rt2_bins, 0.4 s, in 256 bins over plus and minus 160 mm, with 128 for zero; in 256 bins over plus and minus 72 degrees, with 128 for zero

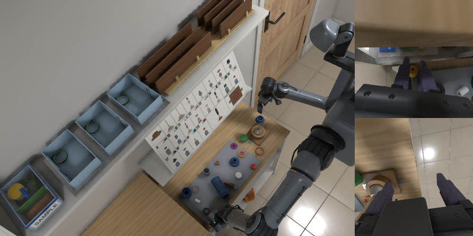R 450 -108 123, 0 0 -100, 0 -100 0, 94. L 278 651 34, 32 50 -81, 94 -25 22, 21. Base. Camera -17 803 1694, 45 -28 -85, -72 -67 -16

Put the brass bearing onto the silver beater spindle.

0 128 128 128 128 128 128 0 133 89 155 133 122 110 254 128 128 128
